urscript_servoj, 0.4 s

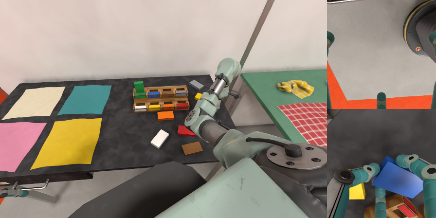R joints 46 11 56 83 32 -152 -90, 440 -543 865, 4 1 -100, 3 100 1, 38, tips 0 -11 147, 30 16 149, -31 15 149. L joints 95 74 -107 121 -123 94 -71, 378 378 951, 0 0 -100, 0 -100 0, 142, tips 0 82 147, 71 -41 147, -71 -41 147. Torso joints 417. Base. Head -28 49. Camera 94 -38 1450, 58 -31 -75, -48 -88 0
servoj([0.7992, 0.1962, 0.9713, 1.4404, 0.5507, -2.6572, -1.5623]) # right
rq_move(188) # right
set_thumb([0.000, -0.011, 0.147]) # right
set_index([0.030, 0.016, 0.149]) # right
set_middle([-0.031, 0.015, 0.149]) # right
servoj([1.6610, 1.2951, -1.8667, 2.1200, -2.1549, 1.6429, -1.2334]) # left
rq_move(0) # left
set_thumb([0.000, 0.082, 0.147]) # left
set_index([0.071, -0.041, 0.147]) # left
set_middle([-0.071, -0.041, 0.147]) # left
set_torso([0.417])
set_base([0.000, 0.000, 0.0000])
set_head([-0.4968, 0.8495])

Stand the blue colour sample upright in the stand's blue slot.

servoj([0.7887, 0.0523, 0.7969, 1.7284, 0.4988, -2.6221, -1.6715]) # right
rq_move(214) # right
set_thumb([0.000, -0.009, 0.147]) # right
set_index([0.019, 0.013, 0.147]) # right
set_middle([-0.020, 0.012, 0.146]) # right
servoj([1.6619, 1.2955, -1.8664, 2.1210, -2.1547, 1.6439, -1.2334]) # left
set_head([-0.4957, 0.8492])
